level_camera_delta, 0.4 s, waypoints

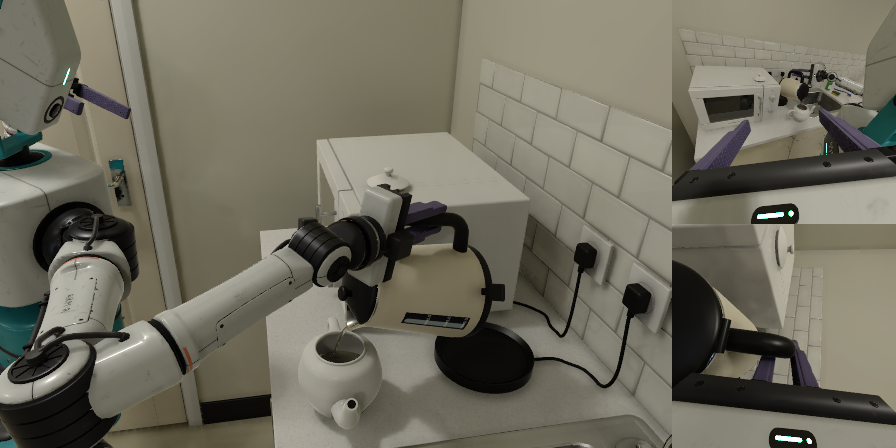R 149 351 725, 66 17 73, 19 -98 6, 23. L -462 248 1010, 88 32 -33, -24 -30 -92, 128. Camera 671, 0 45 90, 100 1 0

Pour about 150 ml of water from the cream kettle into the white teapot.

R492490498501500494477 L498500500500500500500
